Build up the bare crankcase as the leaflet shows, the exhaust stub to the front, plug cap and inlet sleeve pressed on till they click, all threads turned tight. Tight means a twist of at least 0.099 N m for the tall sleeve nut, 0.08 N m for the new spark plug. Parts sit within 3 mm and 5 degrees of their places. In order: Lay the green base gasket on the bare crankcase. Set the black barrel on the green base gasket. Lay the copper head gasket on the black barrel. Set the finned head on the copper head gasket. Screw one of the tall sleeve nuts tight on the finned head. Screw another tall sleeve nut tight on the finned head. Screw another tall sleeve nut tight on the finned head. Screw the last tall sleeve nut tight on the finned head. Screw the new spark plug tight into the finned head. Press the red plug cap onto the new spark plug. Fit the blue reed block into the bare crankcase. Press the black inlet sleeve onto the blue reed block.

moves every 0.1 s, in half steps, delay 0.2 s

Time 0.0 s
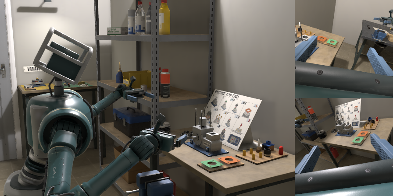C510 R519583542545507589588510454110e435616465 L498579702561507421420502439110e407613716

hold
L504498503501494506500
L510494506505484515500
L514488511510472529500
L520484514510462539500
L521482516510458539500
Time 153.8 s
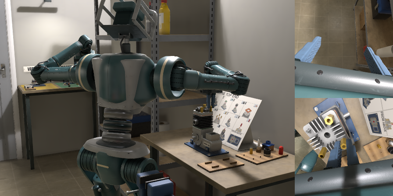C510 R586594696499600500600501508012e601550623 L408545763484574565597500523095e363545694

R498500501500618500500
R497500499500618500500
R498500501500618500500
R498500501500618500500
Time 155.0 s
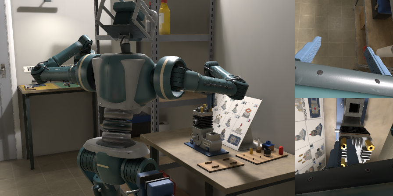C510 R585594696499600500422499438017e600556624 L408545763484574565597500523095e363545694

R500500500500406500500
R502500499500386500500
R500500500500382500500
R500500500500382500500
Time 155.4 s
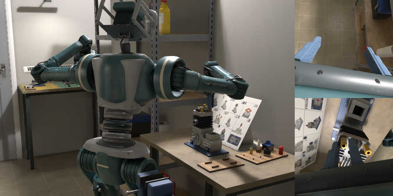C510 R585594696500600500464500407021e600555624 L408545763484574565597500523095e363545694

R500500500500382500500
R500500500500382500500
R500500500500382500500
R502500499500382500500
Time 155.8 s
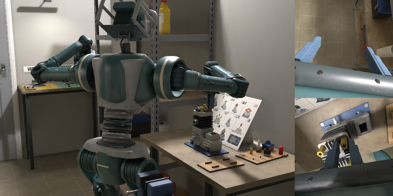C510 R585594696499600500538500408021e600554624 L408545763484574565597500523095e363545694

R502500499500384500500
R500500500500384500500
R500500500500382500500
R500500500500382500500
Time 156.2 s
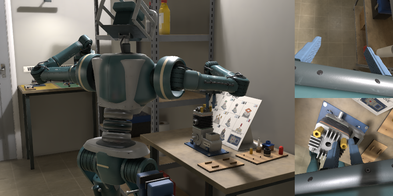C510 R585594696499600500595500469021e601552623 L408545763484574565597500523095e363545694

R500500500500382500500
R500500500500382500500
R500500500500382500500
R500500500500382500500
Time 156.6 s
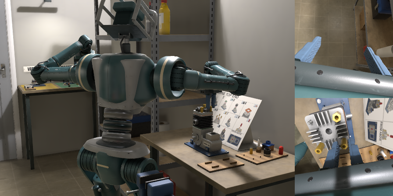C510 R585594696500600500585501553021e601551623 L408545763484574565597500523095e363545694

R500500500500382500500
R500500500500382500500
R500500500500382500500
R500500500500382500500
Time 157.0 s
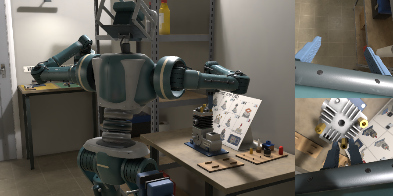C510 R586594696500600500515500599021e601550623 L408545763484574565597500523095e363545694

R500500500500382500500
R500500500500382500500e502486499
R500500500500390500487
R500500500500430500500
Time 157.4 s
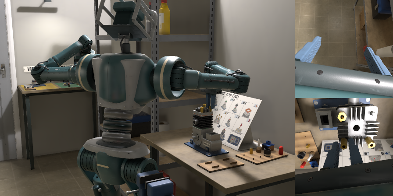C510 R585594696499600500426500567021e602548623 L408545763484574565597500523095e363545694

hold
R498500501500496500500
hold
R498500501500500500496
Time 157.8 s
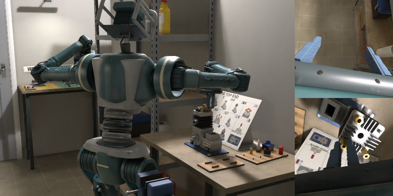C510 R586594696499600500409499541013e602547622 L408545763484574565597500523095e363545694

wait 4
R498500501500546500500
R498500501500590500500
R498500501500608500500
R498500501500608500500
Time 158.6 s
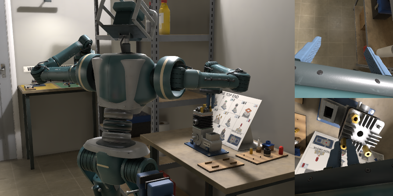C510 R586594696500600500427500568013e602547623 L408545763484574565597500523095e363545694

R498500501500608500500
R498500501502604499500
R500500500502580499500
R500500500501554502500
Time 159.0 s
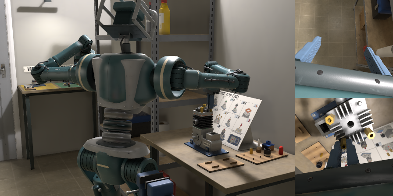C510 R585594696500600499487501599013e601548623 L408545763484574565597500523095e363545694

R500500500501540502500
R500500500500536500500
R500500500500536500500
R500500500500540500500
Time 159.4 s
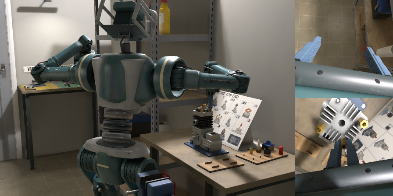C510 R585594696500600500527500596012e601549623 L408545763484574565597500523095e363545694

R500500500500566500500
R500500500500592500500
R500500500500606500500
R500500500502608499500
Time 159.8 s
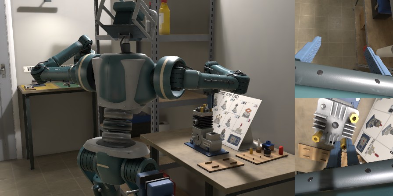C510 R586594696500600500564501577012e601549623 L408545763484574565597500523095e363545694

R500500500502608499500
R500500500500610500500
R498500501500610500500
R498500501500610500500
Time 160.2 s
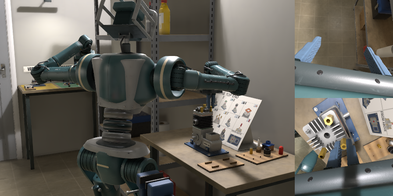C510 R586594696500600500600500508012e601551623 L408545763484574565597500523095e363545694

R498500501502610499500
R498500501502604499500
R498500501501578502500
R498500501501552502500
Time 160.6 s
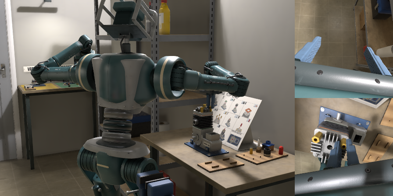C510 R586594696500600500575500434013e601552623 L408545763484574565597500523095e363545694

R500500500500498500500
hold
hold
hold
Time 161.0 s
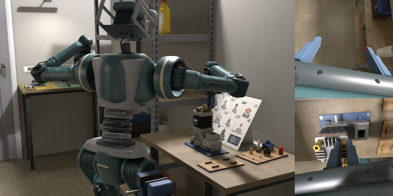C510 R586594696500600500559500419013e601553623 L408545763484574565597500523095e363545694

hold
R500500500500506500500
R500500500500512500500
R500500500500512500500
hold
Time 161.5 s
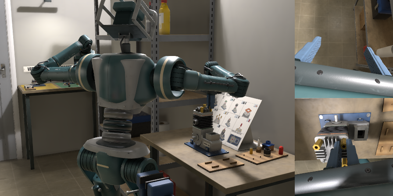C510 R586594696500600500558500418013e601553623 L408545763484574565597500523095e363545694

hold
R500500500500500500512
hold
hold
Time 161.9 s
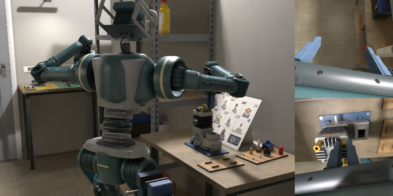C510 R586594696500600500555500416013e601553623 L408545763484574565597500523095e363545694

hold
R502498499
R507482496500494500500
R517470489500484500500
R546480471500458500500
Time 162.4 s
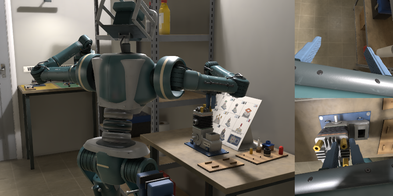C510 R586594696500600500555500416025e601553623 L408545763484574565597500523095e363545694

R574500455500432500508
R585526447500420500500
R582546444499414498500
R574564446499410498500
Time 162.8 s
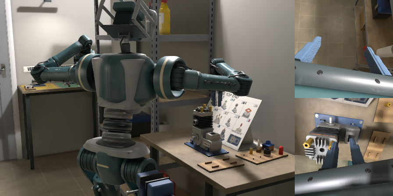C510 R595590690500600500577500436030e603550617 L408545763484574565597500523095e363545694

R567574449500410500500
R565578450500412500500
R567578449500412500500
R563578451500412500500
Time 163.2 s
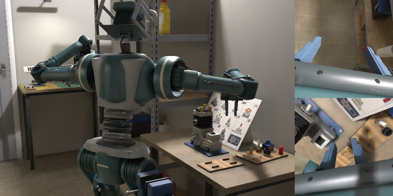C510 R611603679500600500600500495033e605553604 L408545763484574565597500523095e363545694

R561580452499412498500
R556580459501416497500
R546574466502424499500
R532558475500442500500
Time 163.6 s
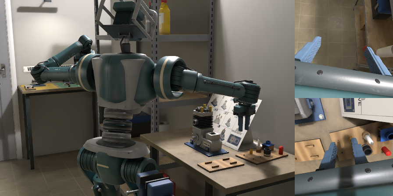C510 R625620668500600500583500556033e604556596 L408545763484574565597500523095e363545694

R520540486499460498500
R509520496499480498500
R502506499500494500500
hold
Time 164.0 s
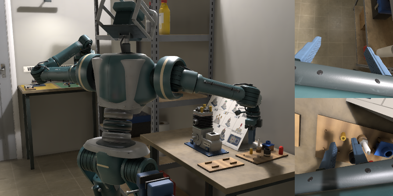C510 R633633662500600500550500587033e604560596 L408545763484574565597500523095e363545694

hold
R497518499
R496536500500502500491
R496542500
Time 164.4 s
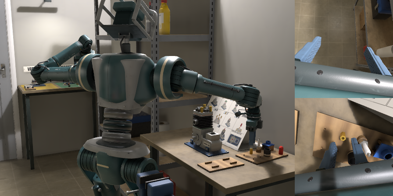C510 R633634662500600500549500587033e604560596 L408545763484574565597500523095e363545694

R498534501
R499522498
hold
hold
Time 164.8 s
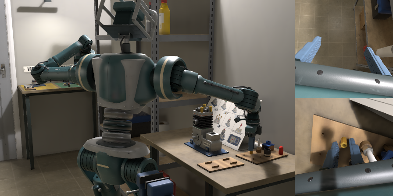C510 R632642662500600500550500587024e603563597 L408545763484574565597500523095e363545694

R500498500500500500485
hold
hold
hold
hold
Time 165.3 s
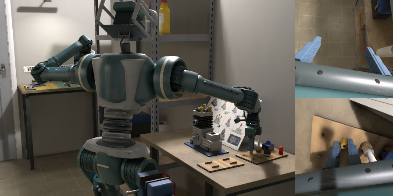C510 R632642662500600500550500587013e603563597 L408545763484574565597500523095e363545694

hold
R498480501500496500500
R494456501500488500500
R483430506500470500500
R469414509500452500500
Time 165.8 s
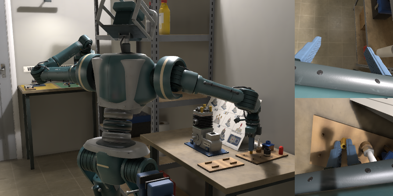C510 R632641662500600500549500587012e603562597 L408545763484574565597500523095e363545694

R452406515500442500500
R438410519498438501500
R431414523498436501500
R428418526498436501500
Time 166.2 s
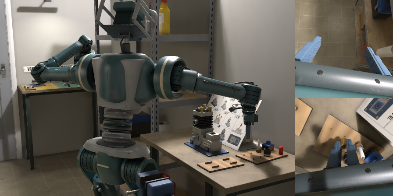C510 R626624664500600501520499598012e604556593 L408545763484574565597500523095e363545694

R427420529498436501500e505474520
R427420533498436501500
R428422540500438500500
R429428546500438500500
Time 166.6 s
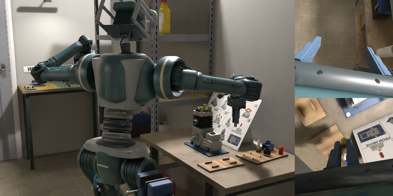C510 R611605670500600500472500596012e605551595 L408545763484574565597500523095e363545694

R427438556498436501500
R424450564498436501500
R421468570500438500500
R419484571501438502500
